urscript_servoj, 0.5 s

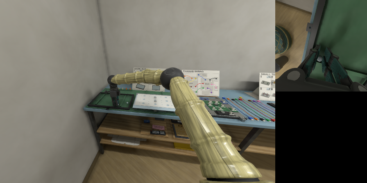R joints 111 6 60 67 -59 -75 -24, 883 95 45, 0 0 -100, 96 -27 0, 17. Torso joints 486. Base. Head -8 27. Camera 142 -12 544, 88 -12 -46, -13 -99 0
servoj([1.9407, 0.1086, 1.0407, 1.1677, -1.0251, -1.3103, -0.4163])
rq_move(217)
set_torso([0.486])
set_base([0.000, 0.000, 0.0000])
set_head([-0.1345, 0.4772])

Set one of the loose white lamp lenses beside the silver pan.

servoj([1.9865, 0.1936, 1.0117, 1.1559, -0.9948, -1.3490, -0.2632])
rq_move(238)
